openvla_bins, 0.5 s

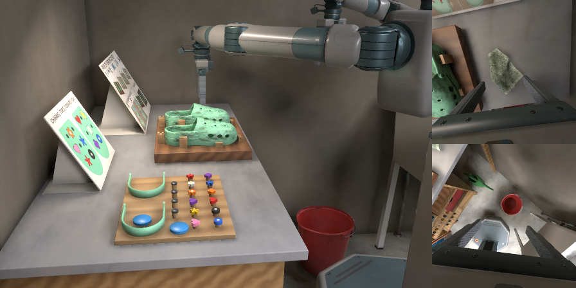R 461 -343 1698, 0 94 34, 80 -20 57, 128. L -59 -194 1742, 0 94 34, -7 -34 94, 108. Base. Camera 501, 0 -94 -34

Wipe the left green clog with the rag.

128 128 128 128 128 128 255 127 146 134 128 118 124 215 128 128 128
